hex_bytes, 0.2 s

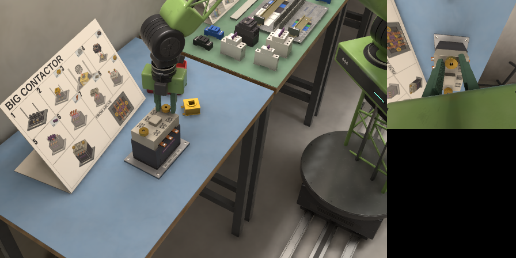R -70 896 953, 0 100 0, 98 0 -21, 32. Base. Camera 1024, 1 71 70, 100 -1 0

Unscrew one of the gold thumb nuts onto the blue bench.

8008008007FF802580D96800800800
